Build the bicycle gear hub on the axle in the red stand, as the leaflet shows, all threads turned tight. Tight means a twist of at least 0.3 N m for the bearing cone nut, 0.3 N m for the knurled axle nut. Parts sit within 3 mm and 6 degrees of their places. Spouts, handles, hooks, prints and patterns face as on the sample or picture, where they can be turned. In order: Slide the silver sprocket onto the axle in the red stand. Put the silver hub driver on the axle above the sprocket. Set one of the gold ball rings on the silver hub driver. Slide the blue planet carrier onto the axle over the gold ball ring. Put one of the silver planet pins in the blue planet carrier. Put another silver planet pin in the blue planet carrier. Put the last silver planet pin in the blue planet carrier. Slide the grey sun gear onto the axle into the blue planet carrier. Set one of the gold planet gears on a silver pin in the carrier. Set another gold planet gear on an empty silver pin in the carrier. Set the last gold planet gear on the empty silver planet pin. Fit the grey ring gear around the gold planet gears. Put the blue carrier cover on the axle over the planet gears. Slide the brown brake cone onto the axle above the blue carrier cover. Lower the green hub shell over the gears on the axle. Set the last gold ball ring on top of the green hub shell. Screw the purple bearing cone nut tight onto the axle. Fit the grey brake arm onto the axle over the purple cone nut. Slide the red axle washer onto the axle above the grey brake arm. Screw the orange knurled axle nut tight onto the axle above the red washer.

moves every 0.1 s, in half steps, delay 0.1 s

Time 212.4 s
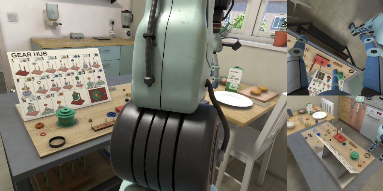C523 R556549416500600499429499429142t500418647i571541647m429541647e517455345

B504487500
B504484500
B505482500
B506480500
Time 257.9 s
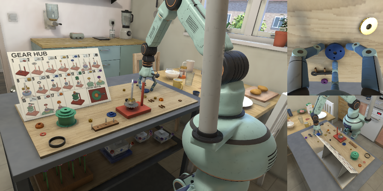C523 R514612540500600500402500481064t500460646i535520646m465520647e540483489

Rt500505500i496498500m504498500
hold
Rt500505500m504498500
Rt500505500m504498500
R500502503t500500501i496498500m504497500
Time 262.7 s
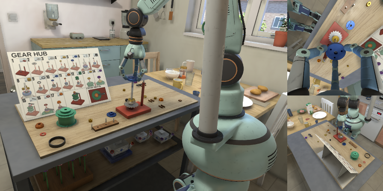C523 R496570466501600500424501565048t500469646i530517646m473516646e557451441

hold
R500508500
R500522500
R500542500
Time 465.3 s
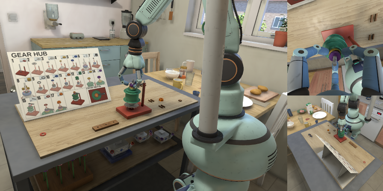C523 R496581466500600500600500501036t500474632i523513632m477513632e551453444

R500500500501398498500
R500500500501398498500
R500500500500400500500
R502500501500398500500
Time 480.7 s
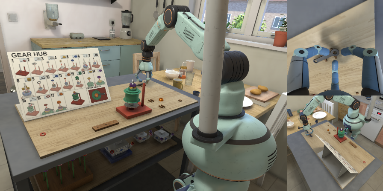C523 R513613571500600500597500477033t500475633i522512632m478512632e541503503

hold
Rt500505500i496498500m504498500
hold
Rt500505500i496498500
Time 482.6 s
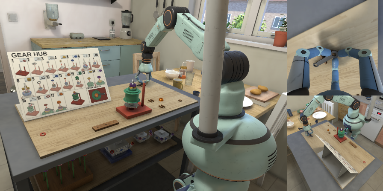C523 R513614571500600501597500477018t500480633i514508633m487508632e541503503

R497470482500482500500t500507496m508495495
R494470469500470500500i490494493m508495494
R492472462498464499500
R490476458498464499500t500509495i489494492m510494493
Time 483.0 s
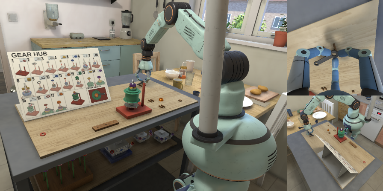C523 R513609567500600501599500489018t500480633i513508633m487508632e541497500

R491480457500464500500i488493491m511494492
R491480457500464500500
R490480456498464499500t500510494i487492490m512493491
R490482456498464499500
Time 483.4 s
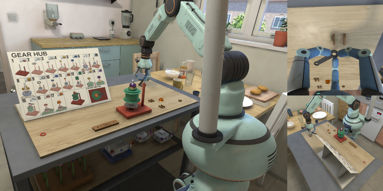C523 R511604558500600501599500517018t500480633i513508633m487508632e541489494

R493482455500464500500
R493482455500464500500
R493480455498464499500
R491482457498464499500
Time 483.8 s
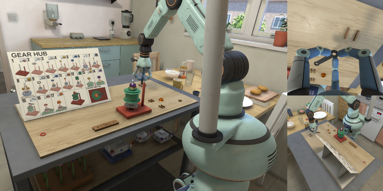C523 R509600548500600501590499544018t500480633i513508633m487508632e541482488

R490482458500464500500t500511493i486493490
R491482457500464500500
R491480454498464499500
R490480456498464499500
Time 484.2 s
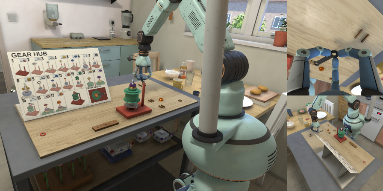C523 R507596538500600501575499567018t500480633i513508633m487508632e541476481

R491482457498464499500
R493482455500464500500
R493480455499464502500
R491480457497464500500
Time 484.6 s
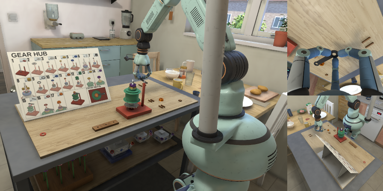C523 R505592529501600501554499584018t500480633i513508633m487508632e541470475

R491480457498464499500
R493480455500464500500
R493480455500464500500
R491480457498464499500m513494491
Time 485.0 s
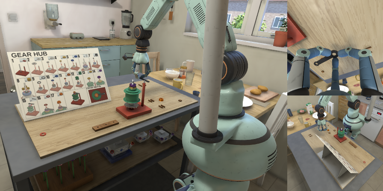C523 R503587519500600501528499596018t500480633i513508633m487508632e543465468

R491480457498464499500
R493482455498464499500
R493480455500464500500
R491480454500464500500
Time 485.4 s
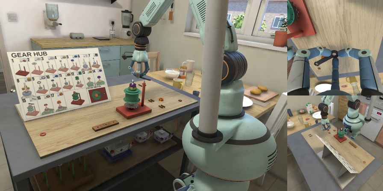C523 R501583509501600500501500600018t500480633i514508633m487509632e545461462

R491482457498464499500
R491482457498464499500
R491480457500464500500
R493480455500464500500
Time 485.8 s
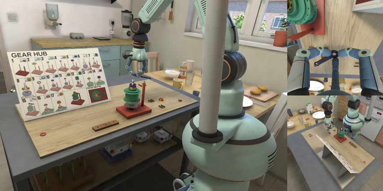C523 R500579500501600500474500596018t500480633i514509633m487509632e547458456

R493482455498464499500
R493484455497464500500
R493482455499464502500
R494484454500466500500
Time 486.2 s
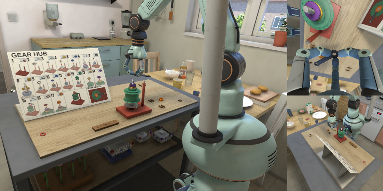C523 R498575490500600500448500585018t500480633i514509633m487509632e551455450

R494484454500466500500
R493486455498464499500
R493488455498464499500
R492492452500464500500
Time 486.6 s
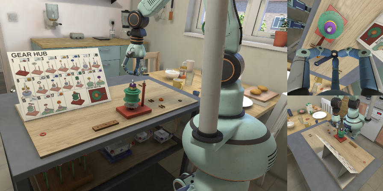C523 R497571480500600500427500568018t500480633i514509633m487509632e554452445

R493494451500464500500i485493489m513494491
R494496454498464499500
R493500461498470499500
R496504471500478500500
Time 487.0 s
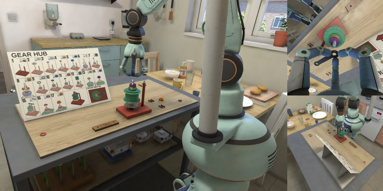C523 R495570469501600501411500545018t500481633i513509633m487509632e556451442

R498502483499488502500
R499500494
hold
hold
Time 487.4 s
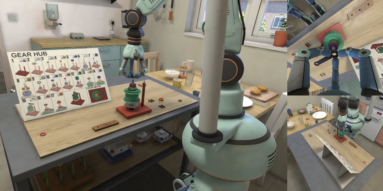C523 R495570465500600500407500536018t500481633i513509633m487509633e557451441

hold
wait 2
R503502500501512498500
R504506498501524496500
R503508500501518496500
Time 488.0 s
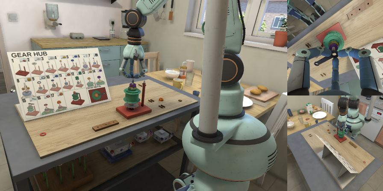C523 R495570465501600500408500539018t500481633i513509633m487509633e556451441

R500508500
R500510500
R500512500
Ri485494490m513495491
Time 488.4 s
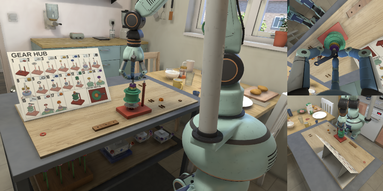C523 R495572465503600501412502547018t500481633i513509633m487509632e555452442

R500508500
hold
hold
R500502500
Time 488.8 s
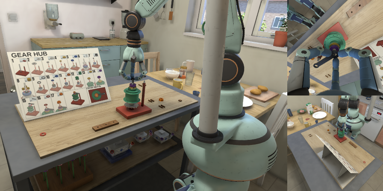C523 R495573465502600501412502547018t500481632i513509633m487510631e555452442

R500494500
R500490500t500509494i484493488
R502488501
R502490501
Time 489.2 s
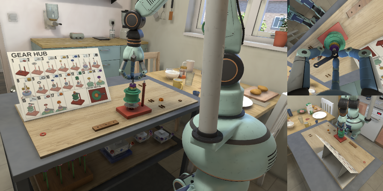C523 R495572465503600501412502547018t500482632i513510633m487510632e555451441

hold
hold
hold
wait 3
R499504502497500503500
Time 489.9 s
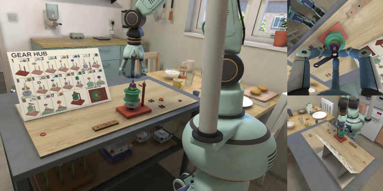C523 R495570465503600501412502547018t500482632i513510633m487510632e556451441

R500506503498500506500
R502506501499500504500
R500508500
R500512500
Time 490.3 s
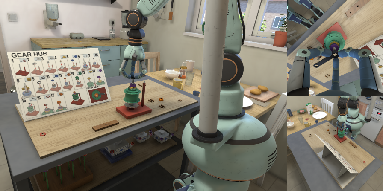C523 R495571465500600500412500547018t500482632i513510633m487510632e557451441

R500514500t500508495m514493490
Ri484492487m514494491
R500504500
hold
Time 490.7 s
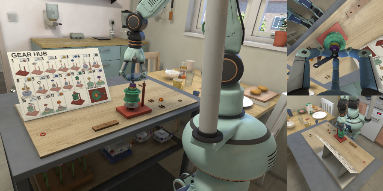C523 R495574465500600499412500547018t500482632i513510633m487510632e555451442

hold
R498512499
R498522499
R498522499
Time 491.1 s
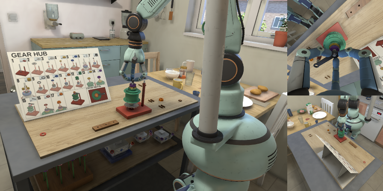C523 R495575465500600499412500547018t500482632i513510633m487510633e554452442

R500518500
R500512500
Rt500507496i484493487
hold
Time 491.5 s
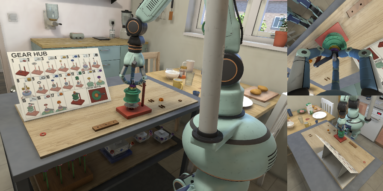C523 R495578465500600500412500547018t500481632i513510633m487510632e552453443

hold
Rt500504498i491496494m507497496
Rt500500499i499500500m501500500
Rt500498500i502501500m498501500
Rt500496500i504502500m496502500
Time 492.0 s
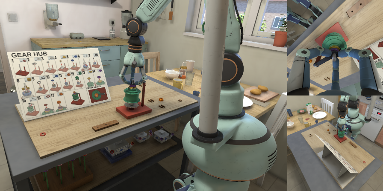C523 R495578465499600500412500547018t500481632i513510633m487510632e552453443

Rt500494501i508504500m493503501
Ri508503500
Rt500499500i505501500
Rt500501500m497500500
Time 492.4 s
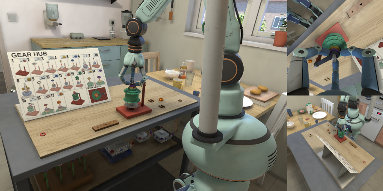C523 R495579465500600499412500547031t500475633i520513633m481512633e552453443

Ri500499500m499499500
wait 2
R500488500t500499500m499500500
R498474499
R495464496
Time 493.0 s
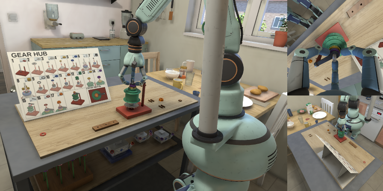C523 R495578465500600499412500547031t500477633i521512633m480512633e552452443

R488460490
R465478477
R442500461
R427518451
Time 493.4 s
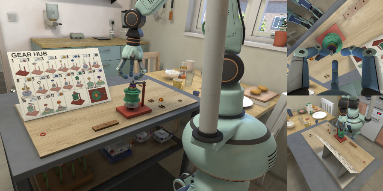C523 R492571463500600500412500547032t500476633i521512633m479512633e555451441

R419528444
R416534442
R416536442
R419536444
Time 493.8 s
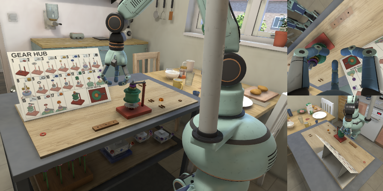C523 R475576451500600500412500547032t500476633i521512633m479512633e540457441

R419538444
R419538444
R419538444
R419538444
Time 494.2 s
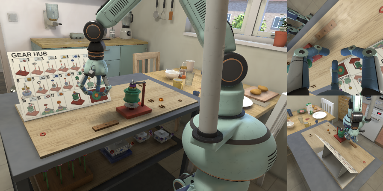C523 R457584439501600500412500547032t500476633i521512633m479512633e524466438

R419538444
R419538444
R420538446
R419540444
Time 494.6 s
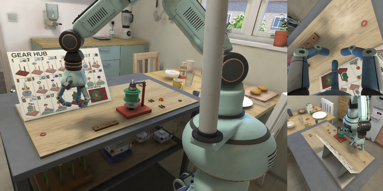C523 R440593426501600500412500547032t500476633i521512633m479512633e509478432

R422540447
R427538451
R436534455
R454524468
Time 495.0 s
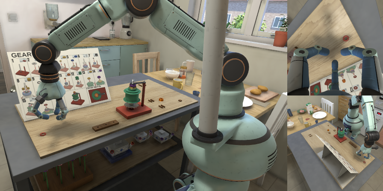C523 R423601414501600500412500547032t500476633i521512633m479512633e497495425

R472514480
R488506493
hold
hold
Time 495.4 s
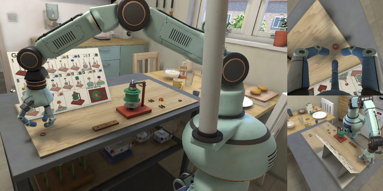C523 R416605409500600500412500547032t500476633i521512633m479512633e493504422

hold
hold
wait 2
R497512500
R497528500
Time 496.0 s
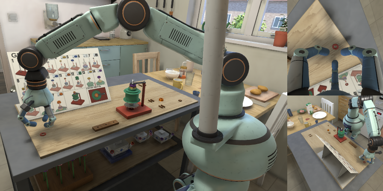C523 R416605410500600500412500547032t500476633i521512633m479512633e493503422

R497544500
R497550500
R500542500
R500528500
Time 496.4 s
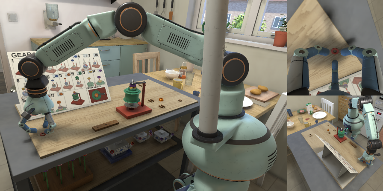C523 R415614410500600500412500547032t500476633i521512633m479512633e491509422

R500514500
hold
Rt500505500i496498500m504498500
hold
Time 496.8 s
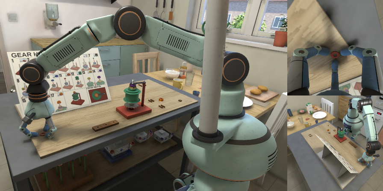C523 R415617410500600500412500547032t500476632i521512632m479512632e490511421

hold
Rt500503501i496498501m504498501
Rt500503501m504498501
Ri496498500
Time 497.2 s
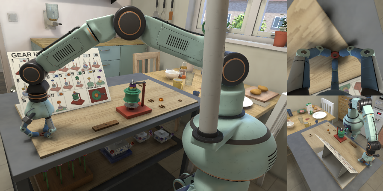C523 R415617410500600500412500547024t500480632i517510633m482510632e490510421

Rt500504500i495497500m505498500
Rt500504500m505498500
Rt500504500i496497500
Rt500500499i498499499m502499499
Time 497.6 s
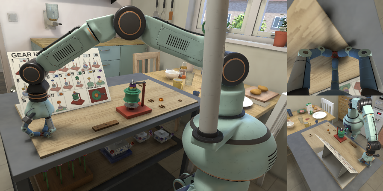C523 R415616410500600500412500547017t500483633i514508633m485508633e490510421

Rt500501498i495498496m504498497
Ri494498496m505498496
Rm505498497
Rm505499498
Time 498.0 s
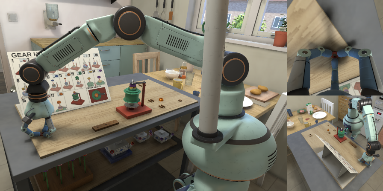C523 R415617410499600500412499547017t500483631i514507632m485508632e490510421

Ri495498498
hold
hold
R501492498
R506478502
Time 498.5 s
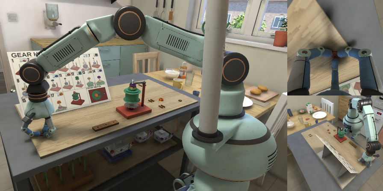C523 R415617410500600500412500547016t500483632i514507632m486508632e490510421

R525462517
R549454535t500503498i494497496m505497497
R569450545501498498500t500504498i493497495m506496496
R581452553
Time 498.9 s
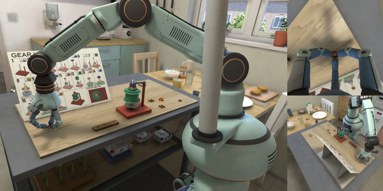C523 R422608415499600500411499546016t500483632i513507632m486508632e494501424

R585452557501498498500
R584452555498496499500
R581450556
R583448557501498498500
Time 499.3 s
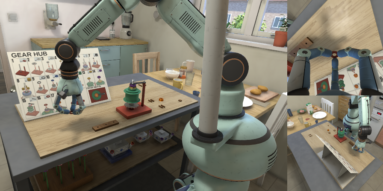C523 R440598427499600500410499544016t500483632i513507632m486508632e506482431

R584448555501498498500
R582448554500498497500
R581446556500498497500
R580448554501496498500
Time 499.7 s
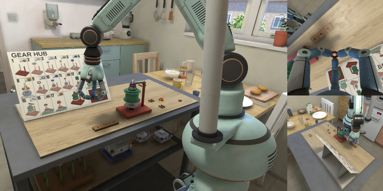C523 R458586439499600500410499543016t500483632i513507632m486508632e522467438

R581448556
R581450556501498498500
R583454557
R586460559500498497500
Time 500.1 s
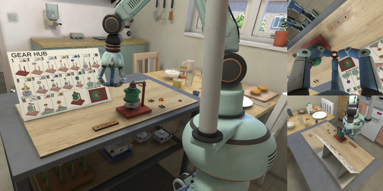C523 R476575451499600500409499541016t500483632i513507632m486508632e540457441

R583472557501498496500
R574484552503498497500
R552494540501498498500
R531500525
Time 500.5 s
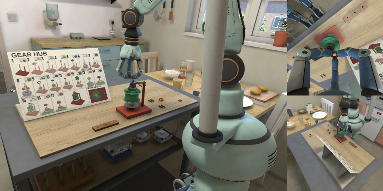C523 R493570462499600500408499540016t500483632i513507632m486508632e555451441

R514502511
R505502504
hold
hold
hold
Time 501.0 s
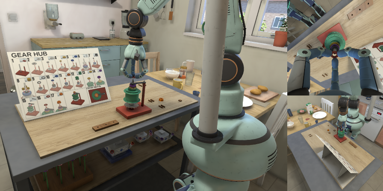C523 R496570465500600500408500539016t500483632i513507632m486508632e558451440

hold
Rt500505497i493497496m506495496
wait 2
R499502502
R497506503
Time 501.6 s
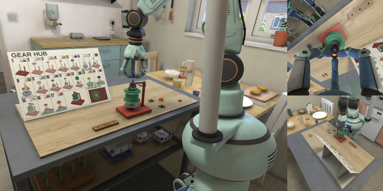C523 R496570465500600500408500539016t500483632i513508632m485508632e558451440

R499508502
R500510500
R500514500
R500514500
